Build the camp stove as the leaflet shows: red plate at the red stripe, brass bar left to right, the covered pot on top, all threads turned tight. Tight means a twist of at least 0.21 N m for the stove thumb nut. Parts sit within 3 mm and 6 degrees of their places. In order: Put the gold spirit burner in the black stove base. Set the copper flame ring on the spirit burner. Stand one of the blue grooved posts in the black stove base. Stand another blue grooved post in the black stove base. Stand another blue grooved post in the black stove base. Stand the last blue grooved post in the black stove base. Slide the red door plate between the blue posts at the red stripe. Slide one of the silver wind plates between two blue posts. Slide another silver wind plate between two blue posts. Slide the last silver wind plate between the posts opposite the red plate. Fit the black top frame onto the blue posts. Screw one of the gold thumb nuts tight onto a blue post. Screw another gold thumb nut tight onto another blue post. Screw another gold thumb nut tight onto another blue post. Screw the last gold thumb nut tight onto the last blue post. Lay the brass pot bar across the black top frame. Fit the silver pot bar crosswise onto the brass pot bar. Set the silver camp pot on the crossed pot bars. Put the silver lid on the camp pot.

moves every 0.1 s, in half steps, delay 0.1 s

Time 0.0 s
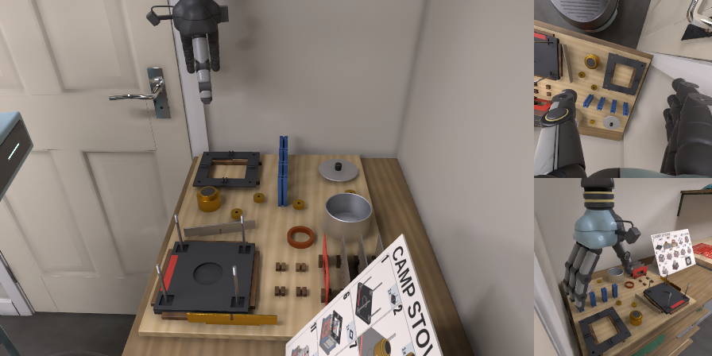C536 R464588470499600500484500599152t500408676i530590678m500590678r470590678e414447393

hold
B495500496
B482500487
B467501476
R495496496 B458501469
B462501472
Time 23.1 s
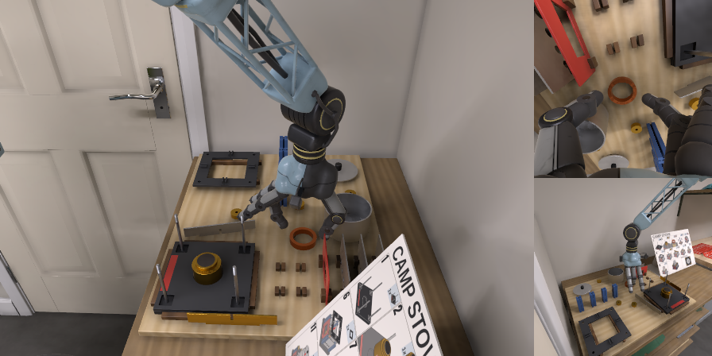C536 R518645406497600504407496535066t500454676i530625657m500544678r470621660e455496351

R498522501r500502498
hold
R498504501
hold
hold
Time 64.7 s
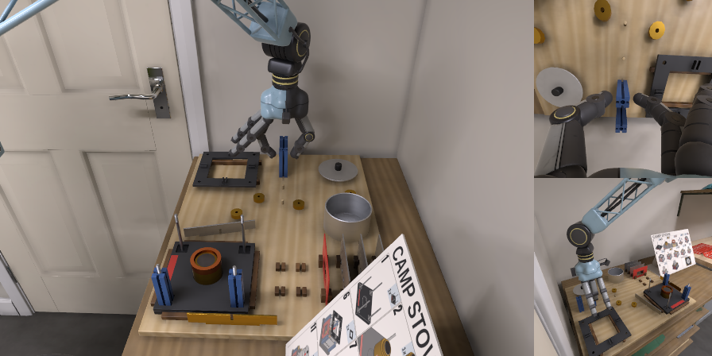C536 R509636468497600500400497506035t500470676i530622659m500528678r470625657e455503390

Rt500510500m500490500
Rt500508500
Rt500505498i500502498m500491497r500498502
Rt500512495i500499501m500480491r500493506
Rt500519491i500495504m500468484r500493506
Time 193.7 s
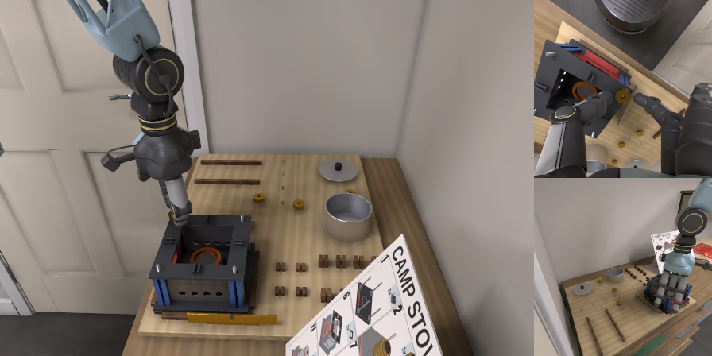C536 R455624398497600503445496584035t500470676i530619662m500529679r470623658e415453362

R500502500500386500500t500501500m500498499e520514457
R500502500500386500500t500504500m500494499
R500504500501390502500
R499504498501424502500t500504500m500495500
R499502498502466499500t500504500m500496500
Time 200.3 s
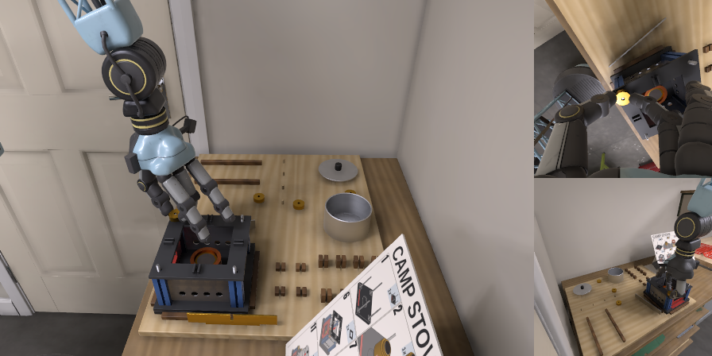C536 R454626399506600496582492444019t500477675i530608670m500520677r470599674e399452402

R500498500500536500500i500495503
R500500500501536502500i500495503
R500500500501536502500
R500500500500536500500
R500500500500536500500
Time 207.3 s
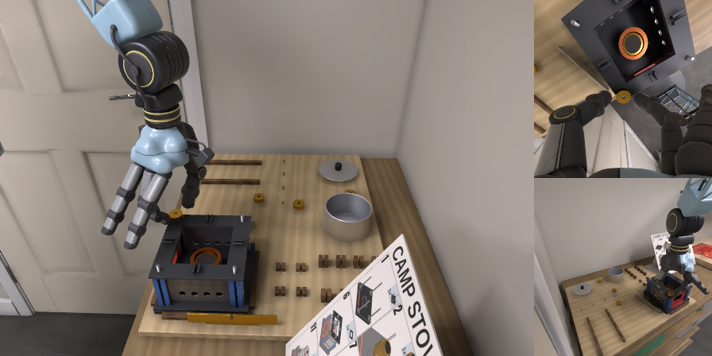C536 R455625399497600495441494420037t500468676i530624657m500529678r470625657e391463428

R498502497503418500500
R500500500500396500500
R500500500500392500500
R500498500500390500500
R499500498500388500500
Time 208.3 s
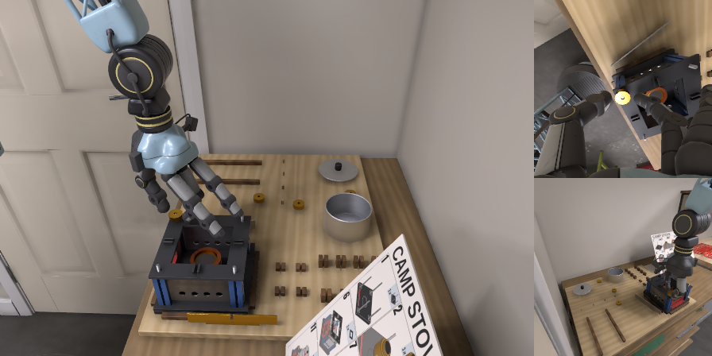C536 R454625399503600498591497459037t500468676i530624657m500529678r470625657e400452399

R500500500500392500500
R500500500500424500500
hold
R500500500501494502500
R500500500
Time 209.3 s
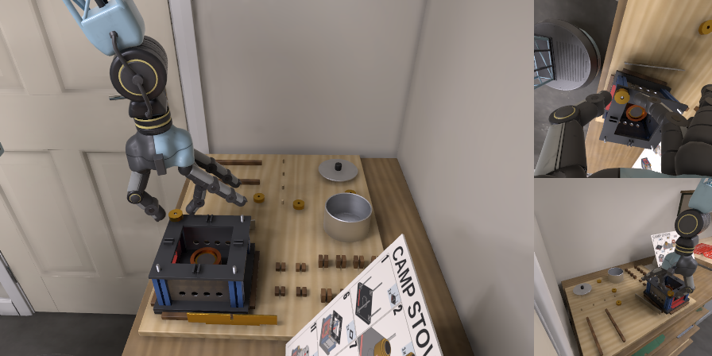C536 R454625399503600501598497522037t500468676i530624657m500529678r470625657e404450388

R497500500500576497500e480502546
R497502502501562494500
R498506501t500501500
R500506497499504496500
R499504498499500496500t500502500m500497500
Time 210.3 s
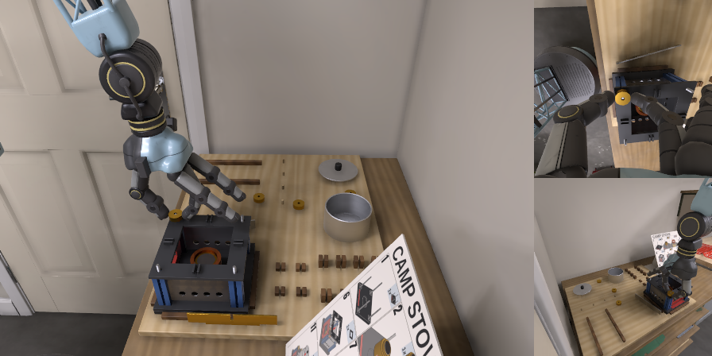C536 R454626399507600499599493485025t500474676i530624657m500523679r470625657e401451395

Rt500510496i500497503m500483493r500498502
Rt500521491i500493506m500468484r500495505
Rt500528487i500493506m500458477r500491507
R500500500500502500500i500492506m500459478r500492507
R500498500500510500500i500492506r500492506
R500498500500522500500i500492506r500492506
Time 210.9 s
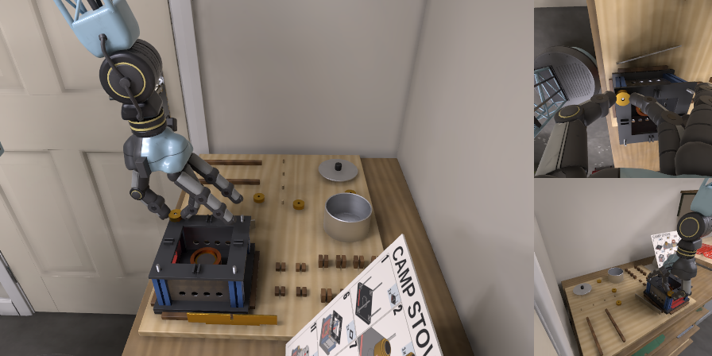C536 R454626399507600499599493485020t500477675i530617663m500521677r470617664e402451395

R500498500500528500500i500492505r500492505
R499498498500528500500i500492505r500492505
R499498498500528500500i500492505r500494504
R498500494500530500500i500492504r500494504
R496500495500530500500
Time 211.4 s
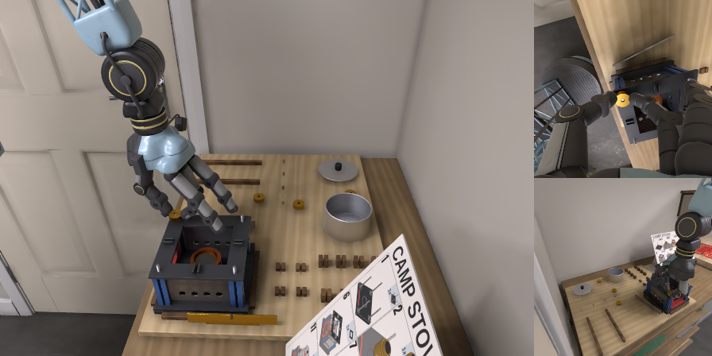C536 R454626399507600498594493466019t500478675i530606671m500520677r470606671e400452399

R496500495498528501500i500496502r500499500
R496500495498528501500i500495502
R495500494500530500500
R495500494500530500500t500524489r500497501
R496502495500530500500
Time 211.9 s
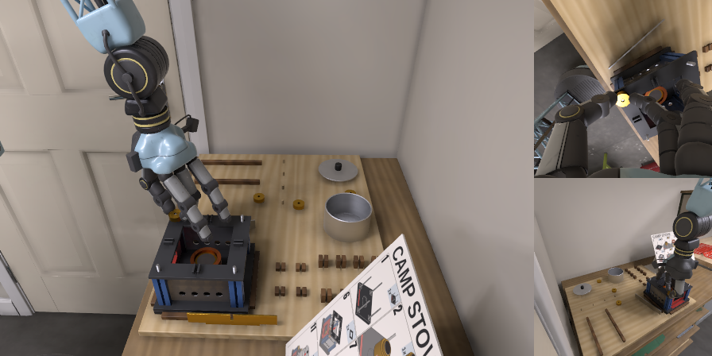C536 R454626399506600496581493442018t500478674i530595676m500520677r470602673e398453404

R497506500498528501500t500523490m500467483r500495502
R497510500498528501500t500514494i500501500r500496502
R497510500498530501500t500515494m500467482
R497510500500528500500t500515493m500466481r500498501
R497510500500522500500t500516493i500499500
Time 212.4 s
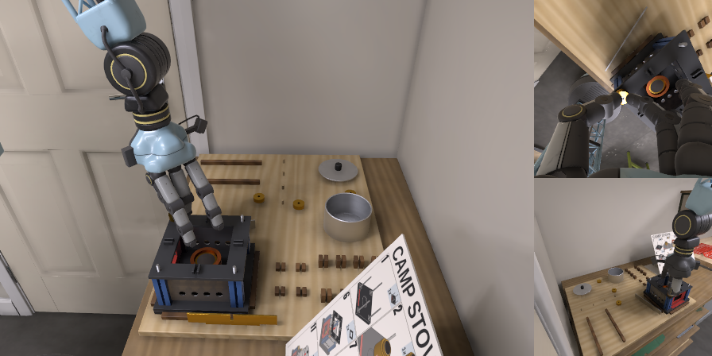C536 R454625399505600494567492426005t500486671i530595676m500515676r470597675e396453409

R496510498498516501500
R500500500500496500500
hold
hold
hold
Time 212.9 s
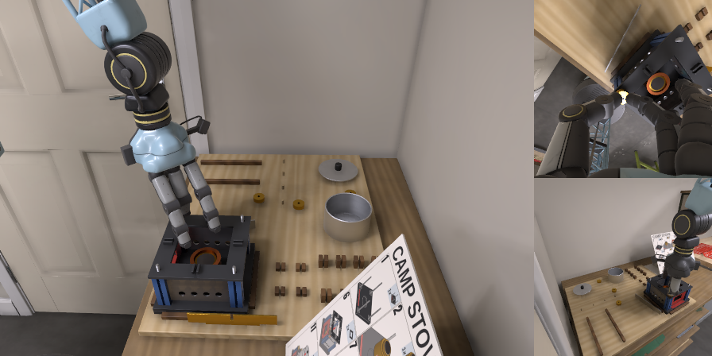C536 R454625399505600495561493421004t500486672i530594676m500514676r470595676e395453409

hold
R500502500500512500500
R500502500500522500500
R500502500500528500500
R500502500500526500500
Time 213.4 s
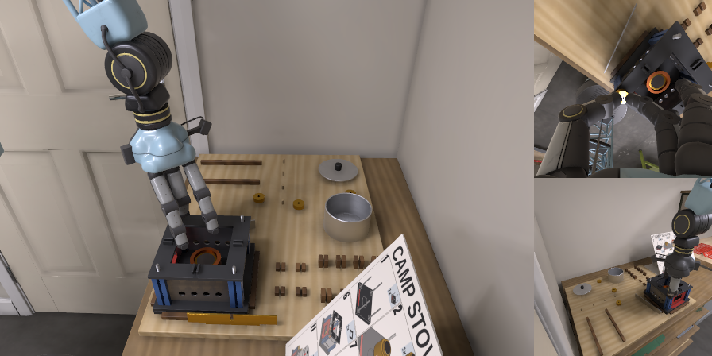C536 R454624399505600494555493417005t500486672i530594676m500514676r470595676e395454410

R500502500500518500500
hold
hold
R500500500500500500500
hold
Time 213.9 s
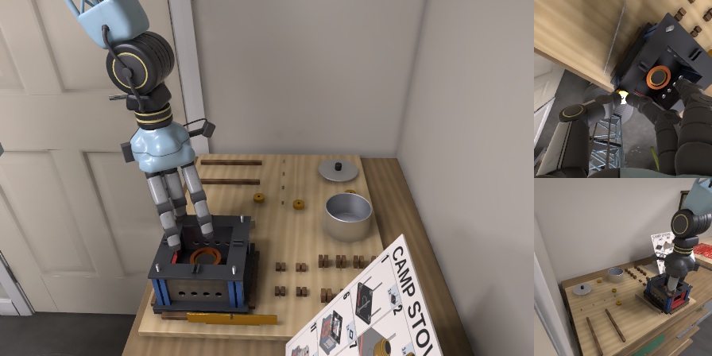C536 R455624399504600494545493411005t500486672i530594676m500514676r470595676e395454412

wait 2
Rm500466480r500499500
Rt500511495i500506497m500474486r500505498
R500502500497506500500t500497501i500516491m500494496r500517491
Rt500484503i500523487m500512501r500519489
R498502501t500481504i500518488m500517502r500516489
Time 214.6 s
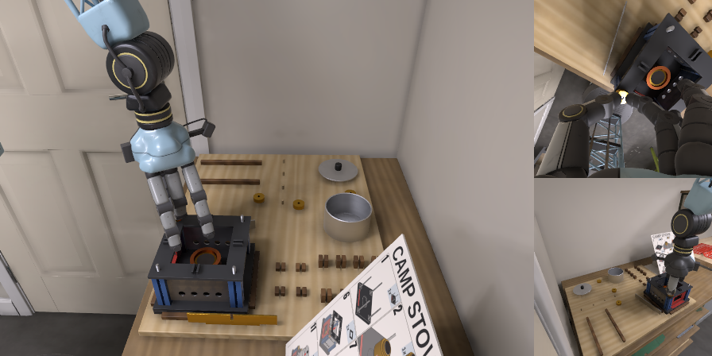C536 R455624399504600494545493411005t500485672i530601673m500514676r470602673e394454412

Rt500479504i500514489m500518502r500514489
Ri500506495m500508501r500511491
Rt500496501i500505495
Rt500501500i500505496
Ri500504496
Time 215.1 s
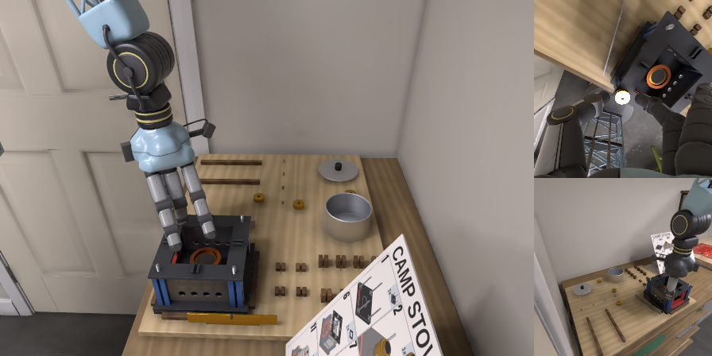C536 R454625399504600493544492411042t500465676i530620662m500531678r470622659e394455413

hold
hold
hold
R500494500
R500486500
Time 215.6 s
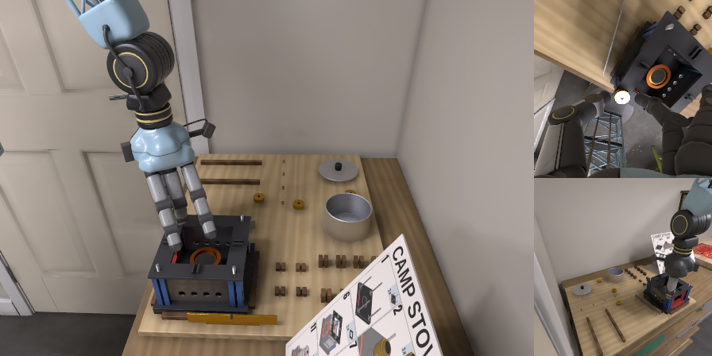C536 R454625399504600493544492410040t500467676i530624657m500531678r470624657e394455413

R500474500
R500466500
R500472500
hold
hold
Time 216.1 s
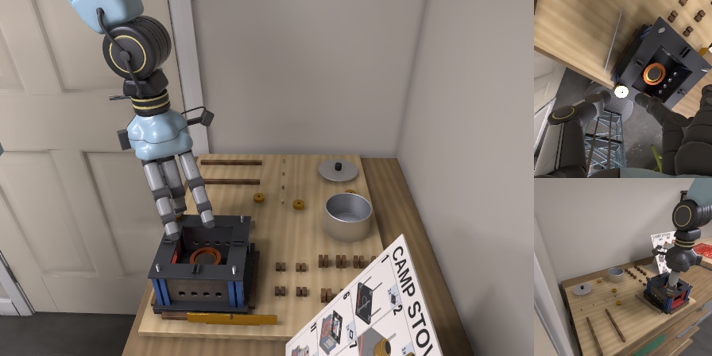C536 R454618399504600493544492410040t500467676i530624657m500531678r470624657e389452411

hold
R510492510500488500500t500499500m500501500
R521488524501472502500
R539502541501450502500
R550522552500436503500
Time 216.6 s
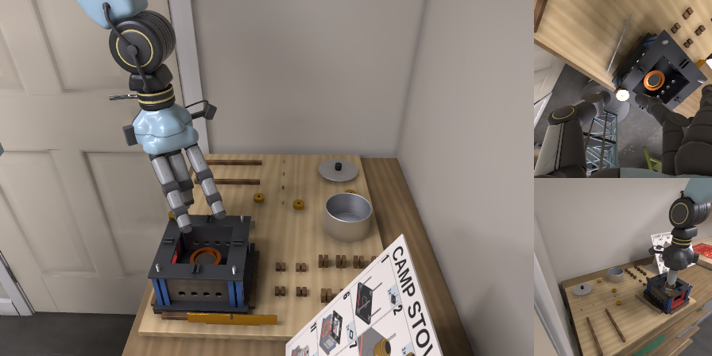C536 R457617402504600494555493417041t500466676i530625657m500531678r470624657e389452411

R556534558498428501500
R555536559501428502500
R555536559501428502500
R555536559501428502500
R554536562501426502500
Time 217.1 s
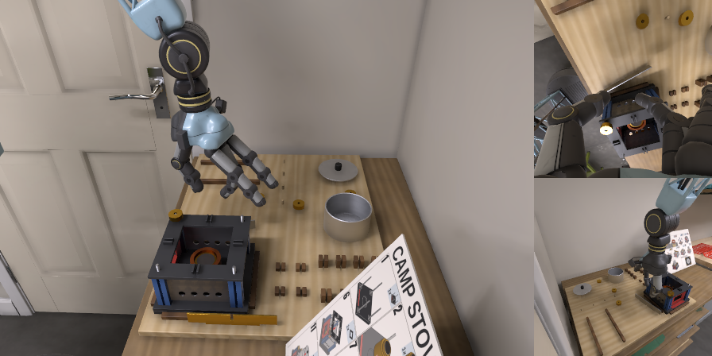C536 R471626417505600496594494466042t500466676i530625657m500531678r470624657e403459412

R556534560501426502500
R556536558501428502500
R555538559501428502500
R555536559503428500500
R552534556503430500500e555546496
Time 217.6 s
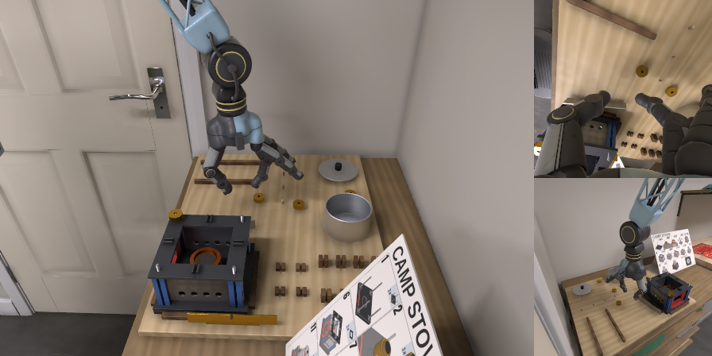C536 R485635432503600500595497530042t500466676i530625657m500531678r470624657e418469411

R544528544503444500500e544540499
R531520534500460500500e532530499
R516510518500480500500e519516495
Re506504495
R498500501502500499500
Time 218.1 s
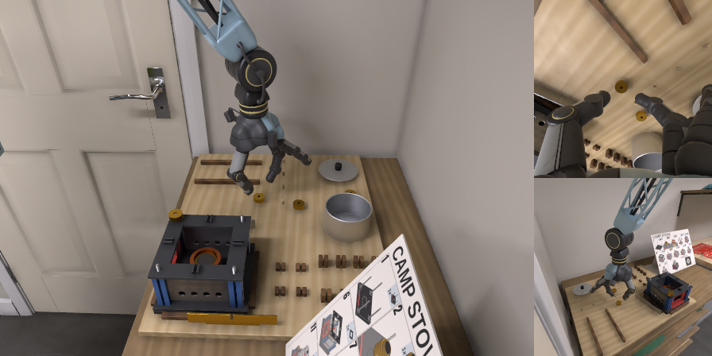C536 R494640441502600501577498563042t500466676i530625657m500531678r470624657e428478411

hold
hold
hold
hold
R496518498
R494534499
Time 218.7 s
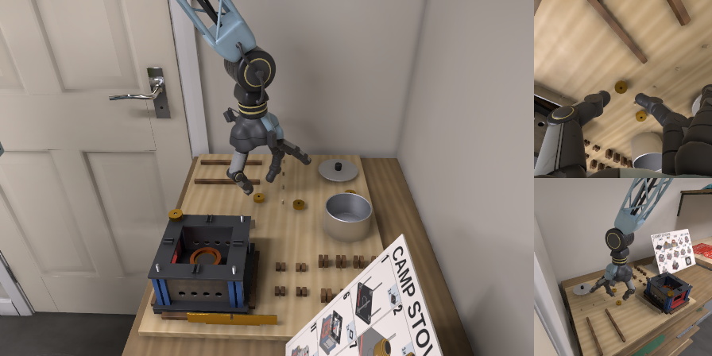C536 R494640441503600502578497563042t500466676i530625657m500531678r470624657e428478410

R494544499
R498538501
R499524498
R500510500
hold
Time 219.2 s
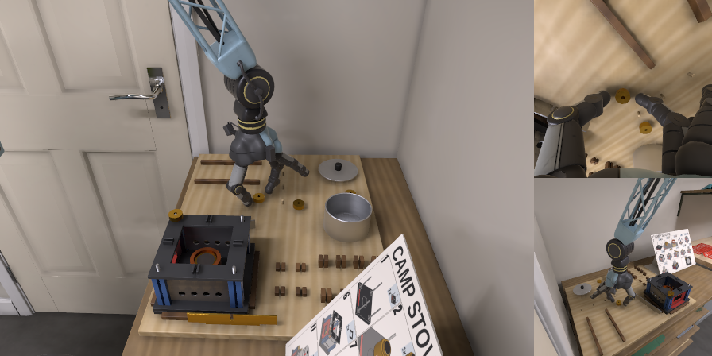C536 R493649441503600502578497563042t500466676i530625657m500531678r470624657e432483412

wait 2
R499502498
R499504498
R500506500
R500504500
R500504500
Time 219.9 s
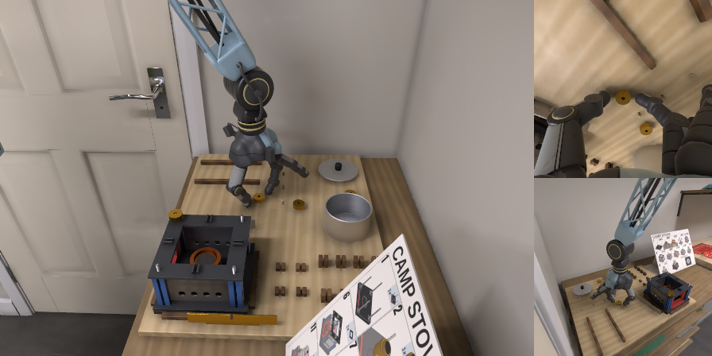C536 R493650441503600502578497563042t500466676i530625657m500532678r470624657e432484412

R500500500
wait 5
Rt500502500m500499500
Rt500505500m500495500
Rt500508500m500492500
Rt500511500m500490500
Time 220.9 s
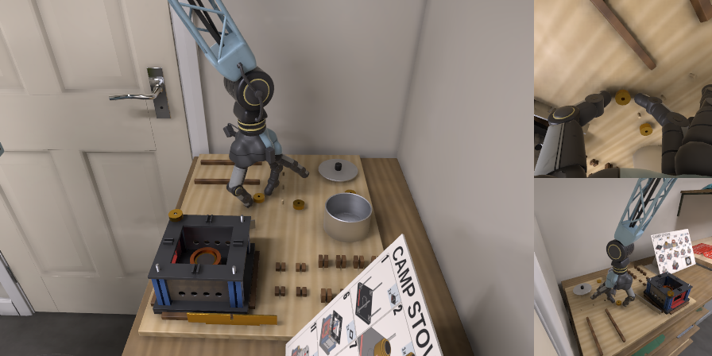C536 R493650441503600502578497563037t500469676i530625657m500529678r470624657e432484413

Rt500511500m500489500
Rt500503499i500499501m500496499r500500501
Rt500505498i500495504m500492497r500495504
Rt500508496i500493506m500486494r500493506
Rt500509497i500492506r500490508
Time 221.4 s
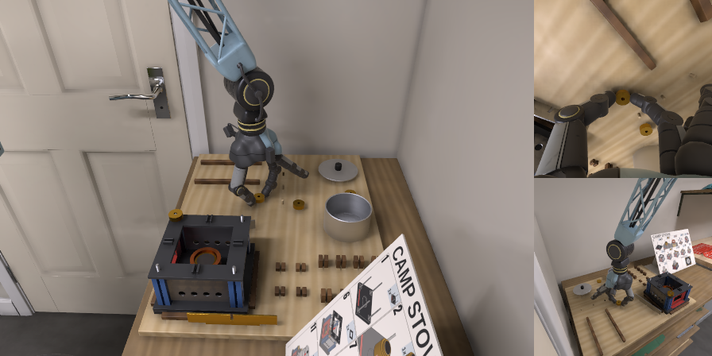C536 R493650441503600502578497563022t500476676i530623658m500522678r470623658e432484413

Rt500509497i500492506m500486495r500494505
Ri500492506r500496503
Ri500492505r500498501
Ri500492505r500498501
R499494498i500492505r500498501
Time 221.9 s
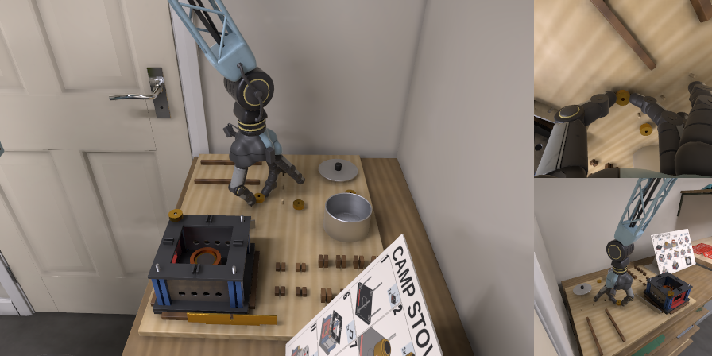C536 R493650441503600502578497563021t500477675i530609668m500521677r470609669e433484413

R499472498i500492505r500495503
R499442498i500492504r500494503
R499412498501498502500i500492504r500495503
R496398491501492502500i500494503r500495502
R486404468500476500500r500495502
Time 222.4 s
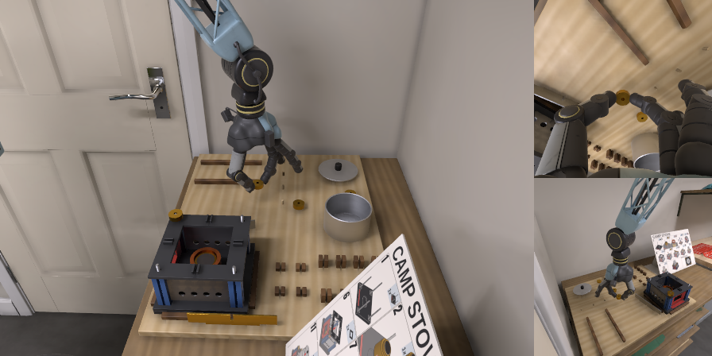C536 R493637441503600502577497564021t500477675i530597675m500521677r470603673e428477410

R472420443500456500500
R460450425498440501500r500495502
R457474414498430501500
R454488410498426501500
R454488410501426502500
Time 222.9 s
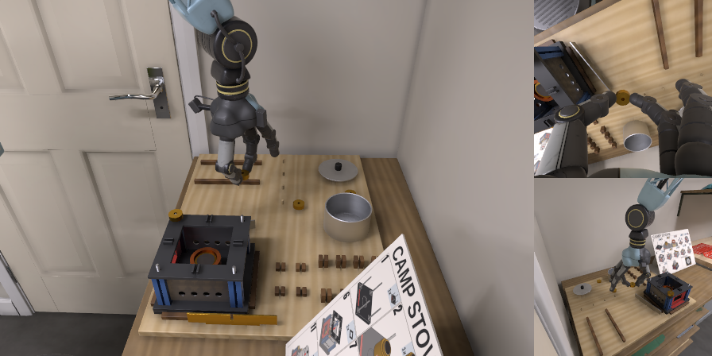C536 R484622425502600503540496592021t500477675i530595676m500521677r470596676e421462392

R454488410501428502500
R454490410498428501500
R453490412498428501500
R453488412498428501500
R455488411501428502500
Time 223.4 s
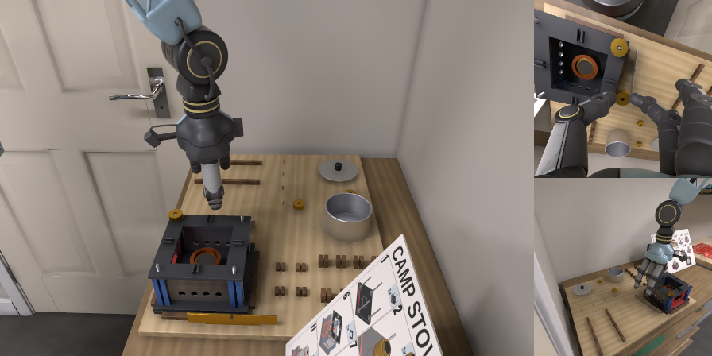C536 R473620404500600504482496598021t500477675i530595676m500521677r470595676e417454369

R455490414501430502500
R456490416498432501500e470482435
R457490417498434501500e468484444
R458490419498434501500
R458494419500434500500
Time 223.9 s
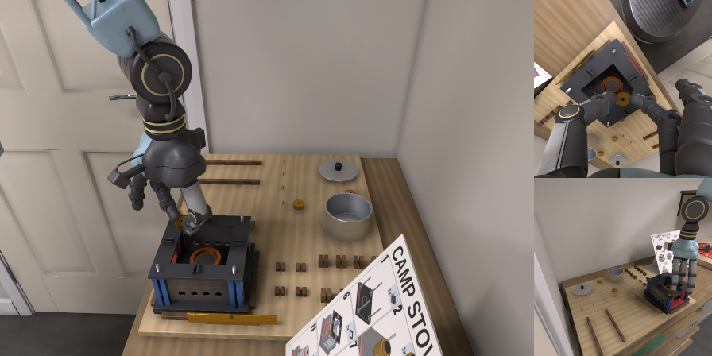C536 R461617380497600504424496565021t500477675i530595676m500521677r470595676e409449351

R465506434500446500500
R477526460500466500500
R489530483498484501500
hold
hold
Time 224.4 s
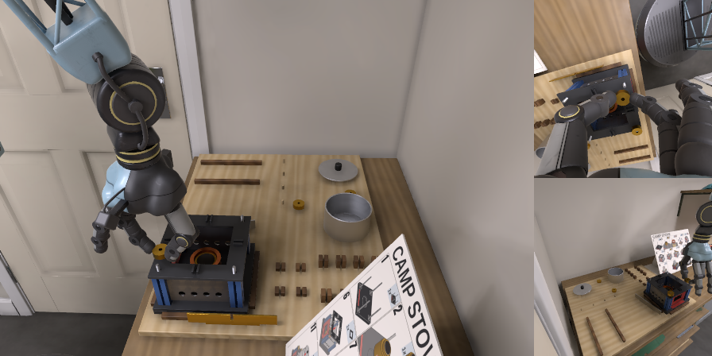C536 R454620368496600503407496535021t500477675i530595676m500521677r470595676e407449340

R500498500500500500500
hold
hold
hold
hold
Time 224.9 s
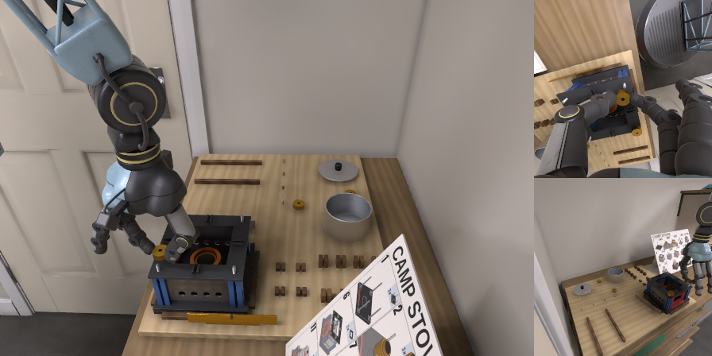C536 R454620368496600503406496535021t500477675i530595676m500521677r470595676e408450340

hold
R493504490
R485508484
R489506486
hold
R500500500
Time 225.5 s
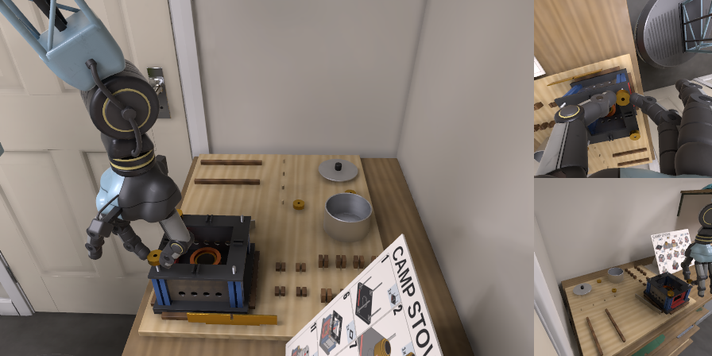C536 R452621366496600503406496535021t500477675i530595676m500521677r470595676e407450340

hold
hold
R500502500
R500506500
R500510500
R500510500
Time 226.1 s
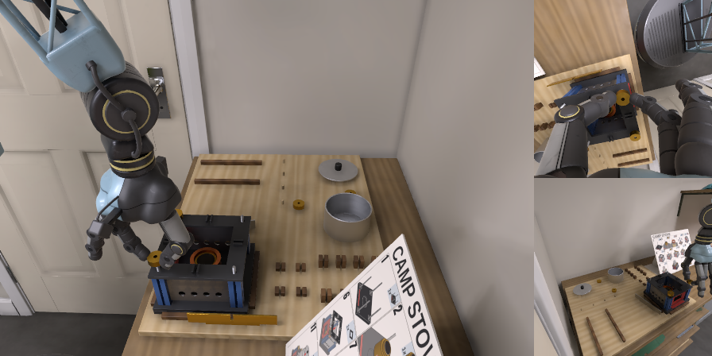C536 R452622366496600503407496535021t500477675i530595676m500521677r470595676e408450340

R500508500
R500508500
R500508500
R500510500
R499510498
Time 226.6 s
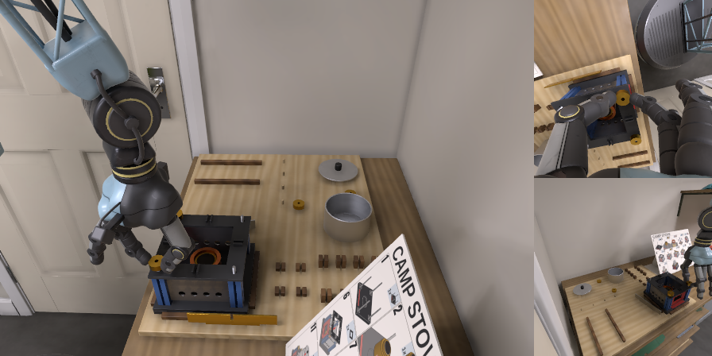C536 R452625366496600503406496535021t500477675i530595676m500521677r470595676e410451340

R500508500
R500498500
hold
hold
hold
